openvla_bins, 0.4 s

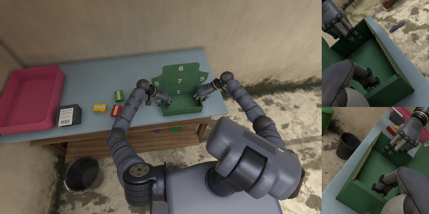R 246 -40 1103, -10 54 84, -99 5 -15, 24, tips 14 27 125, 23 66 126, 6 66 126, -10 40 60, -22 40 55. L 18 -11 1099, 4 53 85, -99 11 -2, 26, tips 15 -23 124, 24 -64 125, 6 -64 125, -10 -42 57, -22 -40 52. Base. Camera 972, -2 -52 -85

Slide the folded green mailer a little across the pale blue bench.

128 128 128 128 128 128 109 128 128 128 128 128 128 128 128 128 128 128 131 128 128 129 127 128 128 128 128 128 255 128 149 127 128 105 127 128 101 128 128 128 132 128 127 131 128 128 128
